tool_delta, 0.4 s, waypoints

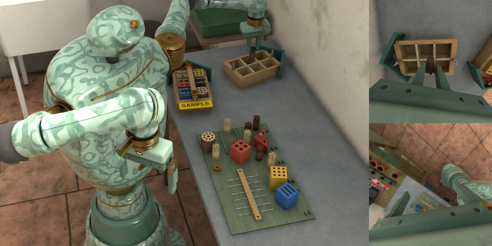R -96 806 712, 0 100 1, -91 -1 41, 110. L 264 1117 1702, 0 100 1, -98 0 -22, 24. Base. Camera 1262, -1 67 74, 100 2 0

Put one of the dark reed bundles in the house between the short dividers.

R500500500 L501498525500501499496 B500500500
